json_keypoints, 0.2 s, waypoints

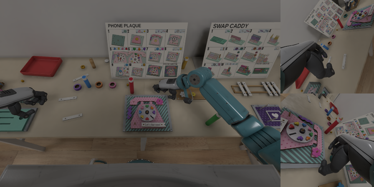R 472 -121 832, 1 0 -100, 50 86 1, 29, tips 16 16 107, 16 77 108, 6 43 74. L 337 387 953, 0 0 -100, -87 50 -1, 13, tips 17 -27 106, 18 -67 108, 6 -44 74. Base. Head 0 57. Camera 125 0 1388, 54 0 -84, 0 -100 0
{"right": {"points": [470.5, -121.7, 952.0, 459.4, -142.3, 831.8, 483.9, -100.0, 832.2], "thumb": [16.4, 16.4, 106.8], "index": [16.3, 77.3, 108.0], "middle": [6.3, 43.4, 73.8]}, "left": {"points": [336.8, 387.5, 1073.3, 323.1, 395.2, 953.2, 351.6, 378.9, 953.4], "thumb": [17.2, -27.4, 106.3], "index": [17.6, -66.6, 107.7], "middle": [6.1, -43.9, 74.1]}, "base": [0.0, 0.0, 0.000], "head": [0.000, 0.999]}

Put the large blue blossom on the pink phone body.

{"right": {"points": [506.1, -163.6, 967.0, 494.4, -184.6, 846.8, 518.8, -141.7, 847.1], "thumb": [16.3, 16.0, 106.7], "index": [16.4, 77.7, 107.9], "middle": [6.3, 43.6, 73.7]}, "left": {"points": [337.9, 388.1, 1073.2, 324.2, 396.0, 953.1, 352.6, 379.4, 953.3], "thumb": [17.1, -27.3, 106.3], "index": [17.5, -66.6, 107.6], "middle": [6.0, -43.9, 74.2]}, "base": [0.0, -0.4, 0.000], "head": [-0.001, 0.993]}
